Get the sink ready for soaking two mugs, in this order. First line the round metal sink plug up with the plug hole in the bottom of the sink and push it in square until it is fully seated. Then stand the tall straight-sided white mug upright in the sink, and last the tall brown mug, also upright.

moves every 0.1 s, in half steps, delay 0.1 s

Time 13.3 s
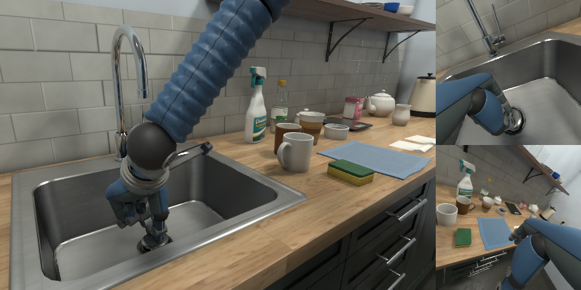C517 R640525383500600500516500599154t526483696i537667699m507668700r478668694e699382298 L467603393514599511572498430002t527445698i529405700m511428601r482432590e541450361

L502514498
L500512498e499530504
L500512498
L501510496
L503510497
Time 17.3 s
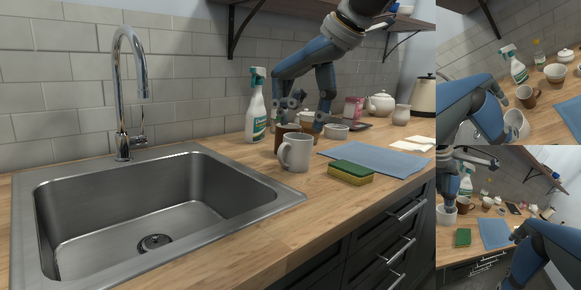C517 R640525383500600500516500599154t526483696i537667699m507668700r478668694e698382299 L561536423506600507569501427044t526473698i527377700m510430619r482436606e599392317

hold
hold
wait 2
Lt500502500i500498500m500500501
Lt500511502i502491502m499500517r500501508
Lt500524502i502477502m497477554r499497540
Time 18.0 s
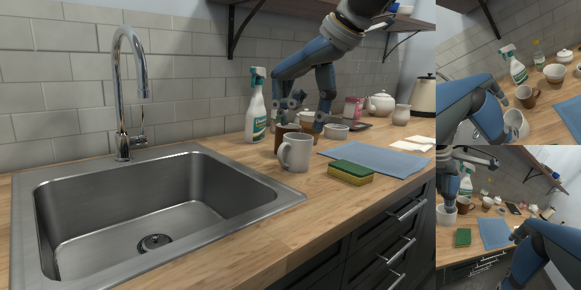C517 R640525383500600500516500599154t526483696i537667699m507668700r478668694e698382299 L562536423507599507568500427044t526473698i527377700m510430619r482436606e599392317

Lt500536499i504466499m497442573r496455579
Lt501529498i508468497m497408559r495411578
Lt501520497i508483498m499423527r497410546
Lt500510498i506491498r500437509
Lm500485499r501474497
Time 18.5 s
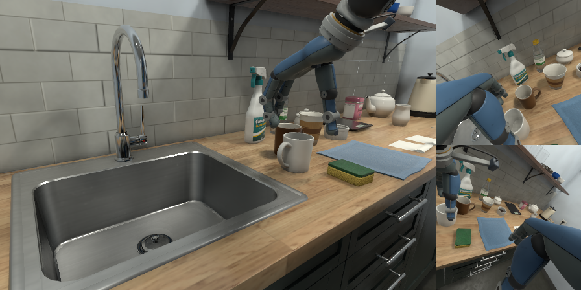C517 R640525383500600500516500599154t526483696i537667699m507668700r478668694e698382299 L562536423507599507568500427146t527513698i535336699m507347700r477360696e599392317

Lr501487498
L501500496t500490501i500506500m500510500r500508499
L501510496t500488501i500509500m500512500
L501528496t500484501i500511500m500512500r500511500
L500548498500498500500t500487500i500509499m500512500r500512500
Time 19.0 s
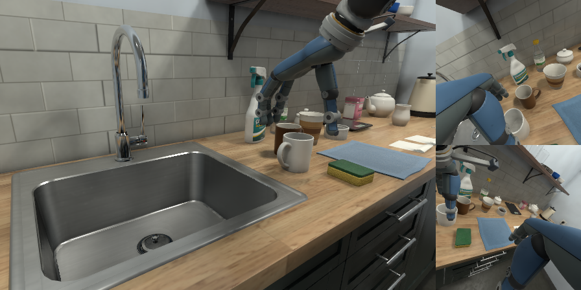C517 R640525383500600500516500599154t526483696i537667699m507668700r478668694e698382299 L561537423507599507568500427141t527509698i537343700m507341699r478342694e599393317

L502564500t500487500i500511500m500512500r500512500
L504572501t500493500i500511500m500512500r500512500
L504564501500500500500t500493500i500505500m500505500r500505500
L504546499t500495500i500504500m500505500r500505500
L505526497t500498500i501500500m500501500e505532524
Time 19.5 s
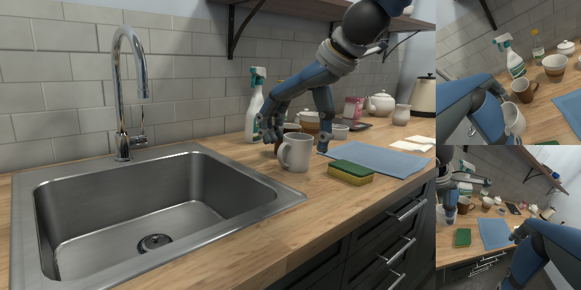C517 R640525383500600500516500599154t526483696i537667699m507668700r478668694e698382299 L562550423508600506569499427109t527492698i537358700m507357699r478358694e604403324

Lt500494500i500504500m500503500
L501500496t500499500i500501500m500501500
Lt500493500i500504500m500502500
Lt500502500i500501500m500502500
hold
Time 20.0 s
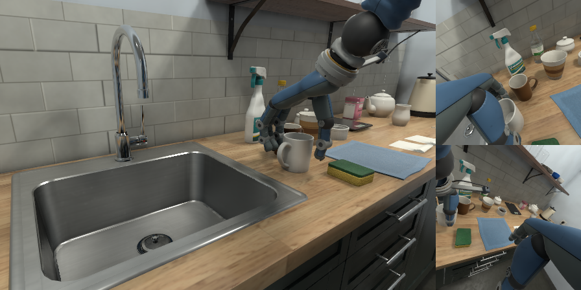C517 R640525383500600500516500599154t526483696i537667699m507668700r478668694e698382299 L562554423508599507569500427101t527487698i537361700m507360699r478361694e606406325

hold
hold
L500496498
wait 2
Lt500491500i500508500m500508500r500508500
Lt500488500i500512500m500512500r500512500
Lt500488500i500512500m500512500r500512500
Lt500490500i500512500m500512500r500512500
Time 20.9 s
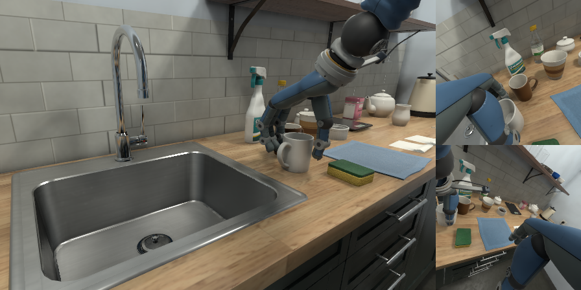C517 R640525383500600500516500599154t526483696i537667699m507668700r478668694e698382299 L562554424507599507569500427083t527480698i537371700m507370700r478370694e605406325

Lt500491500i500511500m500512500r500512500
L500496498t500503500i500505500m500505500r500505500
Lt500498500m500500499r500504500
Lt501487499i500506499m500501499
Lt501476497i500510498m500504499
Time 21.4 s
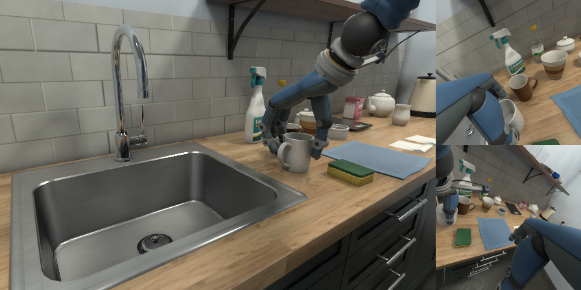C517 R640525383500600500516500599154t526483696i537667699m507668700r478668694e698382299 L562554424508599507569500427073t527478698i537379700m507379699r478381694e605406326

Lt501475496i500513498m500506499
L500492498t501474496i499516497m500509498r500502500
L500486498t502475496i499517497r500504500
L499472496
L497456493
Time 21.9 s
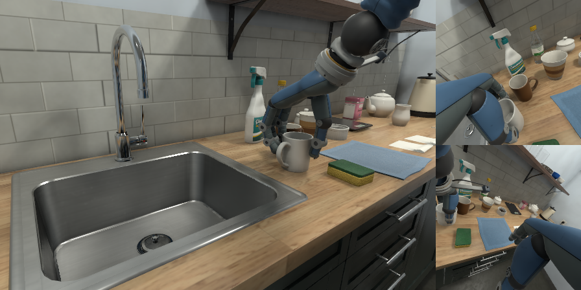C517 R640525383500600500516500599154t526483696i537667699m507668700r478668694e698382299 L562554424507600507569500427069t526474698i537378700m507379699r478385694e605406325

L488446489
L473446482500502500500
L451456469
L430468456500504500500
L411478446500504500500
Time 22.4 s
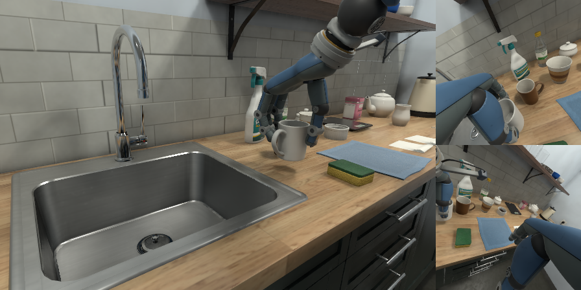C517 R640525383500600500516500599154t526483696i537667699m507668700r478668694e698382299 L556544420507599507568500427069t526474698i537379700m507379699r478386694e601398321

L399484439500504500500
L391492435500504500500e467500521
L389500435500504500500e471512531
L389514435498504502500e464522541
L393528438498504502500e452528553
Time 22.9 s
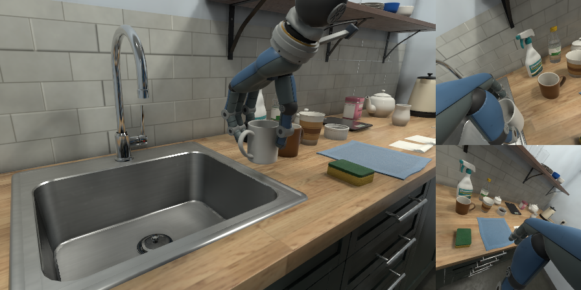C517 R640525383500600500516500599154t526483696i537667699m507668700r478668694e698382299 L533543408509599507564500424069t526474698i537379700m507379699r478386694e595395322

L398544443499504504500e437536562
L404562451499504504500e441556575
L415578457499504504500
L426594463500504502500
L437602468
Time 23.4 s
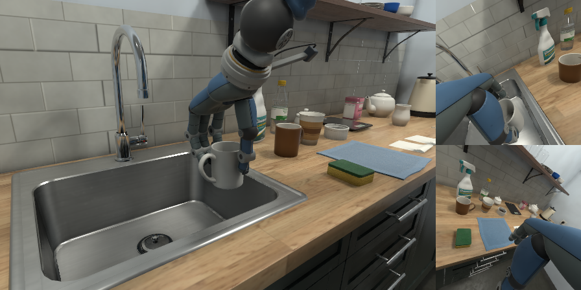C517 R640525383500600500516500599154t526483696i537667699m507668700r478668694e698382299 L513554398509599506561500421069t526474698i537379700m507379699r478386694e583403336

L444610474500502502500e470630581
L454610478499502504500
L465608484501502504500
L478596489502502502500
L489580494502500502500
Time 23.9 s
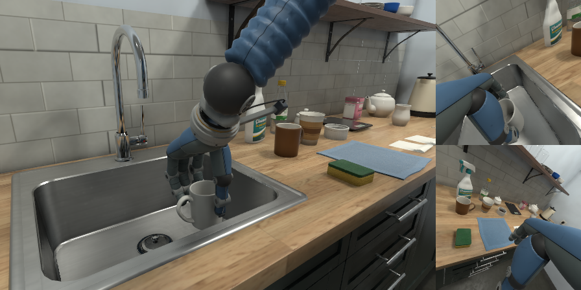C517 R640525383500600500516500599154t526483696i537667699m507668700r478668694e698382299 L500581392509599506558500419069t526474698i537379700m507379699r478386694e575428352

L497560495
L502540498e510556512
L503520497
L504506499
hold
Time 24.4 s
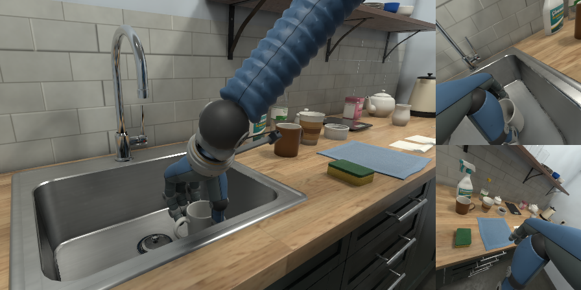C517 R640525383500600500516500599154t526483696i537667699m507668700r478668694e699382298 L499592392509599506558500419069t526474698i537379700m507379699r478386694e574442357

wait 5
L503494497
hold
L502494498
L502494498
hold
hold
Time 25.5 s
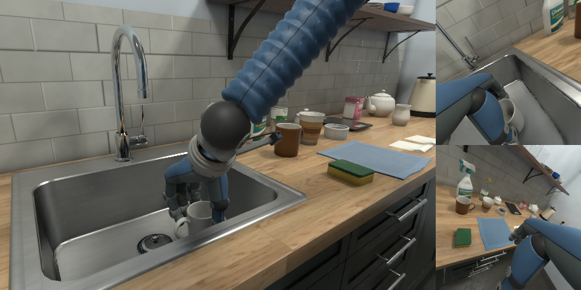C517 R640525383500600500516500599154t526483696i537667699m507668700r478668694e699382299 L499593392508599506559500419069t526474698i537379700m507379699r478386694e575443357

L503498497
L503504497
L503508497
L500508498
L500508498
L501508496
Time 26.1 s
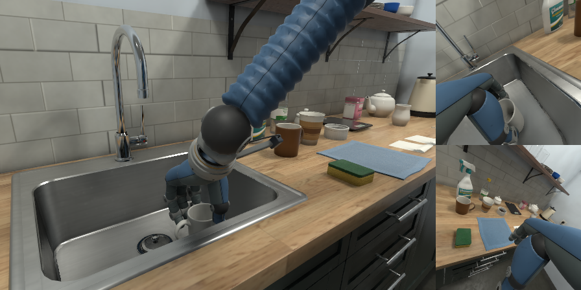C517 R640525383500600500516500599154t526483696i537667699m507668700r478668694e699382299 L499595392508599506559500419069t526474698i537379700m507379699r478386694e574445358

L503508497
L503508497
L503508497500502500500
L500494498500500500500
L501494496
